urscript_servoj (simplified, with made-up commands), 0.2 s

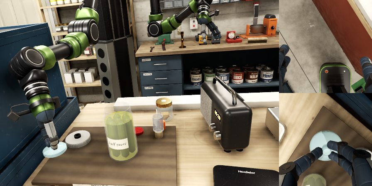R joints 66 34 57 32 -65 125, 384 -777 1010, 0 0 -100, -95 30 0, 8, tips 0 -13 145, 12 12 147, -12 12 147. L joints 7 -7 130 46 -105 89, 461 180 1132, 39 -3 -92, -9 -100 0, 126, tips 0 75 145, 12 -74 147, -12 -74 147. Torso joints 816. Base. Camera 948 -1011 1367, -61 69 -39, 77 63 -10
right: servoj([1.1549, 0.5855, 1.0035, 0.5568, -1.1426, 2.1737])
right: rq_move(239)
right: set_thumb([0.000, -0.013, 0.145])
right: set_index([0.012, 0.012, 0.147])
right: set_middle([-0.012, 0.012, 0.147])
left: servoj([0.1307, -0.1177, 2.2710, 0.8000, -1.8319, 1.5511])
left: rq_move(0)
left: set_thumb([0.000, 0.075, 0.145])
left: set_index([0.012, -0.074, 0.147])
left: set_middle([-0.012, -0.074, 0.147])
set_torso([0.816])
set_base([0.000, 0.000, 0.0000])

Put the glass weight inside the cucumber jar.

right: servoj([1.1386, 0.5866, 1.1544, 0.6093, -1.3854, 2.0778])
right: rq_move(255)
right: set_thumb([0.000, -0.005, 0.141])
right: set_index([0.012, 0.004, 0.144])
right: set_middle([-0.012, 0.004, 0.144])
